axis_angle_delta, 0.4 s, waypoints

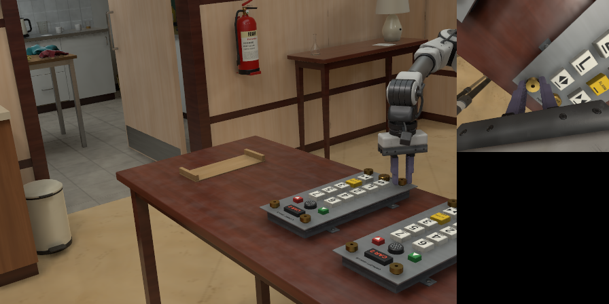R 531 -140 52, 0 0 -100, 96 -28 0, 24. Base. Camera 1336 1007 585, -28 -91 -30, -95 32 -8

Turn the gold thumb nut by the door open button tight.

position: 0.0 0.0 0.0; rotation: -0.21 -0.09 -0.97 0.2; gripper: 3.9
